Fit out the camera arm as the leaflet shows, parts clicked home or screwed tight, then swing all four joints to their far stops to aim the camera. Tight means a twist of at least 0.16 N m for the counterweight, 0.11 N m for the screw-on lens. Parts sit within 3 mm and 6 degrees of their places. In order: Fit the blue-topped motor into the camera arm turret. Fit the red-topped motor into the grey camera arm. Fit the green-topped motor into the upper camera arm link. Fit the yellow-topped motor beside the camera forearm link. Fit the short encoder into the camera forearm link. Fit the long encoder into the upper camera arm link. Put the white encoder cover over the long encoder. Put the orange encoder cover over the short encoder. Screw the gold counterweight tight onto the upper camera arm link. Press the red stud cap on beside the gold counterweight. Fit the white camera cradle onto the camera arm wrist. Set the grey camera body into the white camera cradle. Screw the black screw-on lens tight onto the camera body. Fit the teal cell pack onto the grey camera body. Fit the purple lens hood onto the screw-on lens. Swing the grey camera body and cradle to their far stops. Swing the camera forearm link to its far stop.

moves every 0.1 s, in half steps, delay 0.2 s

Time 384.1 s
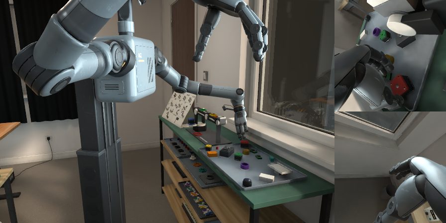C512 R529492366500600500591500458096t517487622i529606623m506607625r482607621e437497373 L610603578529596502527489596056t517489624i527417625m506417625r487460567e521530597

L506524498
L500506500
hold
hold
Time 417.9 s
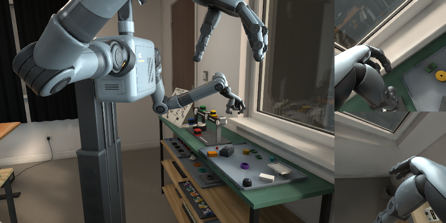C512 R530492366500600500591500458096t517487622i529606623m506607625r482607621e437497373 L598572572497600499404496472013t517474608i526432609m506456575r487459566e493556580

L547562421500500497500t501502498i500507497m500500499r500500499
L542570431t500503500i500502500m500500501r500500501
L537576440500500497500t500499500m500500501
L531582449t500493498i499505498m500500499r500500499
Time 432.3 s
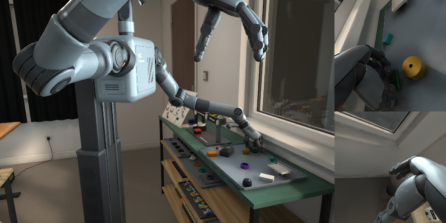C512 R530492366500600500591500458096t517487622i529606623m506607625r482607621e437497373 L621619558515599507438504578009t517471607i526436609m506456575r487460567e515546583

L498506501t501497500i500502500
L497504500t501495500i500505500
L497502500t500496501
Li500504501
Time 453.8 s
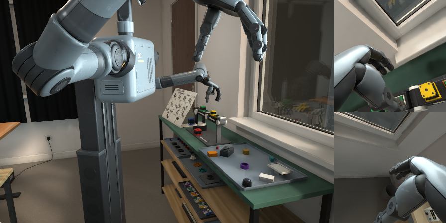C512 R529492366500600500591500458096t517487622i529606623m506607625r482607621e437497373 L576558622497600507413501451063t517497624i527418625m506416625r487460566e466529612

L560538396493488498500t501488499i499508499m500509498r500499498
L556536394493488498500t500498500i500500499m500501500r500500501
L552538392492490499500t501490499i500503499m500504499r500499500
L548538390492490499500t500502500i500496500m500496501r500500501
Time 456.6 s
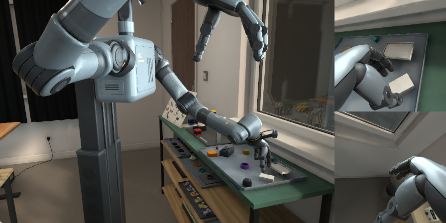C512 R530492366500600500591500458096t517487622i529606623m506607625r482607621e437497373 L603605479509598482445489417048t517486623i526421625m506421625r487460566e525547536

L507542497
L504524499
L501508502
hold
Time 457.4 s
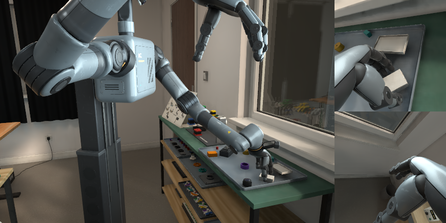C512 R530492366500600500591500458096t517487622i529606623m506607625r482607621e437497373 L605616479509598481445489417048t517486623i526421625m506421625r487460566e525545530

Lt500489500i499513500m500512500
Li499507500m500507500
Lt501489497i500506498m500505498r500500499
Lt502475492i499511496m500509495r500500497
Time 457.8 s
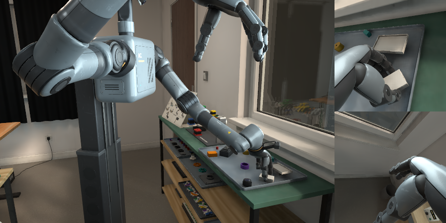C512 R530492366500600500591500458096t517487622i529606623m506607625r482607621e437497373 L605616478509598482445490417032t517478624i526430625m506430625r487460566e525545530

L500496500t504464487i499516494m500514493
L498474501t503467488r500500497
L498448504t504467488i498519494m500518493r500500497
L494420515500502500500t504467488
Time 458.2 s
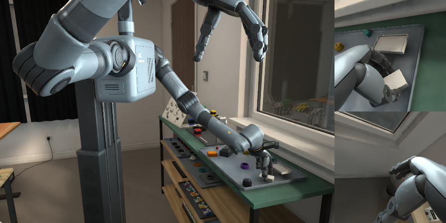C512 R530492366500600500591500458096t517487622i529606623m506607625r482607621e437497373 L605616478509598482445489417029t517476623i526431625m506430624r487460564e525545530

L491400530r500500497e504510556
L484400554500506500500e507510579
L482410576501510502500r500500497e498512594
L476430598501512502500e483514601
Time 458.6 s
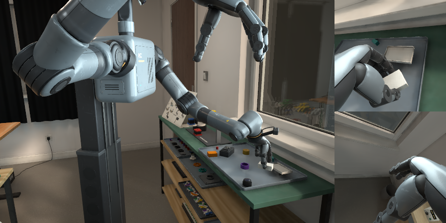C512 R530492366500600500591500458096t517487622i529606623m506607625r482607621e437497373 L603600481509598481444489418029t516476623i526431625m506431624r487460561e525547538

L472448609501514502500e470512606
L473464616501516502500r500499499e461506611
L472472619501516502500e453498611
L471474621501516502500e447490609
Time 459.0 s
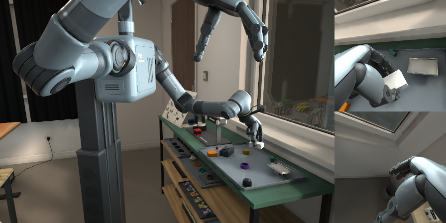C512 R530492366500600500591500458096t517487622i529606623m506607625r482607621e437497373 L599584500507598481437490423029t516476623i526431625m506431624r487460558e522550560

L471476621500516500500t505466487r500499499e440484604
L474476621500514500500e436476600
L472474619501514502500e431466593
L472474619501516502500e426458587
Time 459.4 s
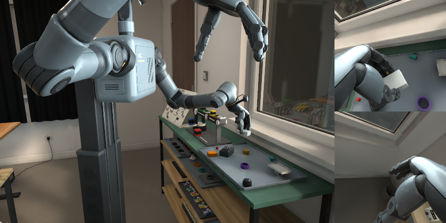C512 R530492366500600500591500458096t517487622i529606623m506607625r482607621e437497373 L593578526505598480428490431029t516476623i526431625m506431624r487458557e510548584

L472476619501516502500e421454581
L472476619501516502500e418450571
L473474616500514500500e415448557
L473474616502514499500
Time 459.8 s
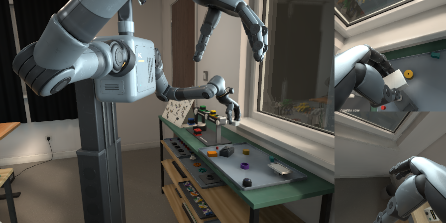C512 R530492366500600500591500458096t517487622i529606623m506607625r482607621e437497373 L587573552502598480421489440028t517476623i526431625m506431624r487458557e494540603

L472476619503516500500
L472476619501516502500
L475476620500514500500
L475476620500514500500
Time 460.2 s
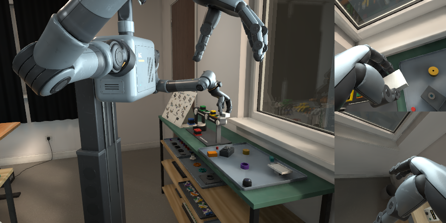C512 R530492366500600500591500458096t517487622i529606623m506607625r482607621e437497373 L581568577500598480414490450028t517476623i526431625m506431624r487458557e476529613

L472476619503514500500
L472476619503514500500
L472476619501516502500
L474480615501516502500
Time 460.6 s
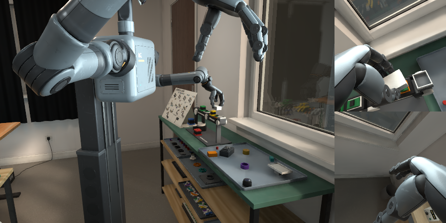C512 R530492366500600500591500458096t517487622i529606623m506607625r482607621e437497373 L575562603498598480409490460028t517476623i526431625m506431624r487458557e463522615

L476488608500514500500
L482514583500510500500
L487540557501506502500
L492552529503504500500
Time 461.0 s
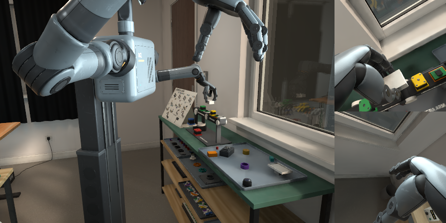C512 R530492366500600500591500458096t517487622i529606623m506607625r482607621e437497373 L569558628496598480405490470028t517476623i526431625m506431624r487458557e459518616

L497550510
L498530501
L500510500500500500500
hold
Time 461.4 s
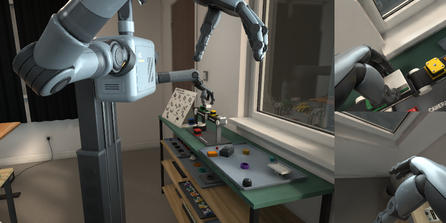C512 R530492367500600500591500458096t517487622i529606623m506607625r482607621e437497373 L567568636495598481404490474028t517476623i526431625m506431624r487458557e459520616

hold
L497504500499502496500
L494508499497504493500
L494514499497506493500
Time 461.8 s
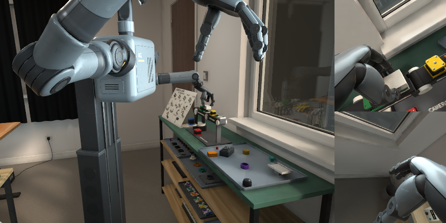C512 R530492366500600500591500458096t517487622i529606623m506607625r482607621e437497373 L567569636495598481404490474028t517476623i526431625m506431624r487458557e459520615

L497518500498504494500t506467487r500499500
L499524498
L500526500
L500518500
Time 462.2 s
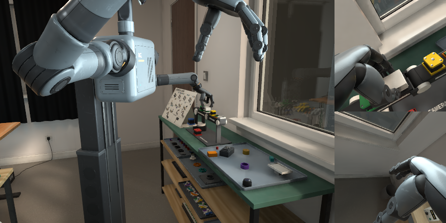C512 R529492366500600500591500458096t517487622i529606623m506607625r482607621e437497373 L567572635499598479403494477028t517476623i526431625m506431624r486458557e458523614

hold
hold
hold
L499510498
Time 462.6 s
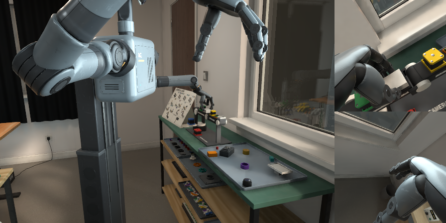C512 R530492366500600500591500458096t517487622i529606623m506607625r482607621e437497373 L567575635499598479403495477028t518476623i526431625m506431624r486457557e458524613

L500518500
L498524501
L497530500t503466488m500516494
L497532500
L498528501
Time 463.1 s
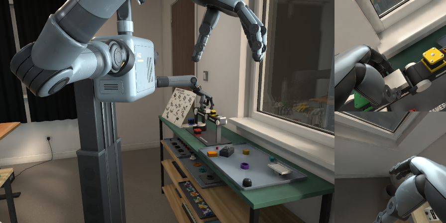C512 R529493366500600500591500458096t517487622i529606623m506607625r482607621e437497373 L567576635500598480403496477028t519476623i526431625m506432624r486457557e458524613

L497518500
L497508500
L498500501
L497494500
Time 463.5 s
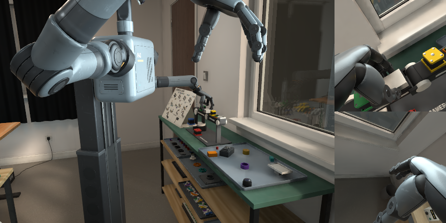C512 R529493366500600500591500458096t517487622i529606623m506607625r482607621e437497373 L567576635500598480403495477028t518476623i526431625m506432624r486457557e458524613

L497494500
hold
R499500498
hold
Lt502474492i499515496m500513495
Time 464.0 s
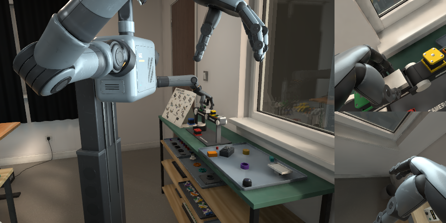C512 R530492367500600500591500458096t517487622i529606623m506607625r482607621e437497373 L567575635499598479403494477029t518476623i526431625m506431624r486457557e458524613

L498498501t500491498i500505499m500505499
L497500500t500501500i500499500m500499500
L497500500t500501500
Lt500502500i500498500m500498500
Lt500502500i500498500m500498500
L500502500t500506500i500495500m500495500r500501501
R497500500 Lt499509500i501490499m500489499r500501505
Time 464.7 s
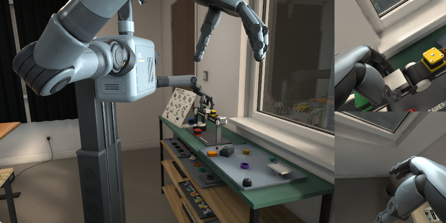C512 R530492366500600500591500458096t517487622i529606623m506607625r482607621e437497373 L567575636499598479403494477034t518479623i526428625m506428625r486457557e458524613

Li501493500m500492500r500503507
R500500500 Lr500502507
L500496500t499500500i500501500m500501500r500501505
L500476503r500500503e499486508
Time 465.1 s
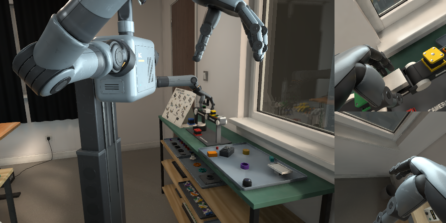C512 R530492366500600500591500458096t517487622i529606623m506607625r482607621e437497373 L567576636499598479403494477051t517487623i527419625m506419624r487459562e458524613

L497454505500502500500t500499500r500500502
L490440503500504500500
L481440492500506500500
L471462464501518502500
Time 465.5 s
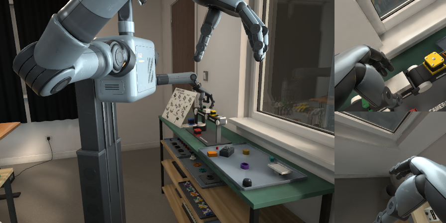C512 R530492367500600500591500458096t517487622i529606623m506607625r482607621e437497373 L566569636499598479403494478049t517486623i527420625m506420624r487460566e457522614

L464488436503534500500
L460516412504546499500
L459538397504552499500
L459548392504554499500
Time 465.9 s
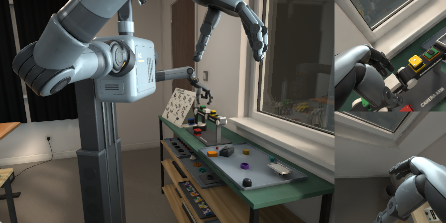C512 R530492366500600500591500458096t517487622i529606623m506607625r482607621e437497373 L560563627496598482400495495049t517486623i527420625m506421624r487460566e452519614

L461550390505556496500e476498489
L465552389505556496500
L473554389505558496500
L485554392503558495500
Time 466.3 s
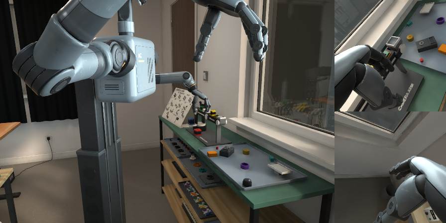C512 R530492366500600500591500458096t517487622i529606623m506607625r482607621e437497373 L551573604492599489406496535049t517486623i527420625m506421624r487460566e444519610

L499554396502558496500
L513556400502558496500
L524556402502560493500
L531554404501560492500
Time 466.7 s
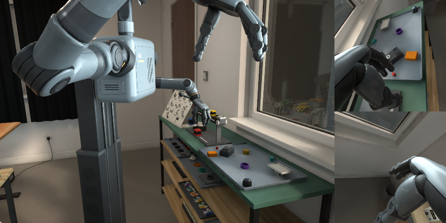C512 R529492366500600500591500458096t517487622i529606623m506607625r482607621e437497373 L549585581492600496430497571049t517486623i527420625m506421624r487460566e448521611

L533552407499558493500
L534552411499554493500
L531550417499550493500
L522542434499538496500
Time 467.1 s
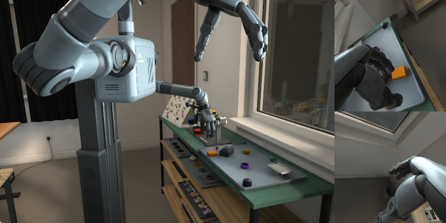C512 R530492366500600500591500458096t517487622i529606623m506607625r482607621e437497373 L555597561497600500467499594049t517486623i527420625m506421624r487460566e467527614

L514530453498524497500
L507516477499512498500
L499504493499504498500
L498500501
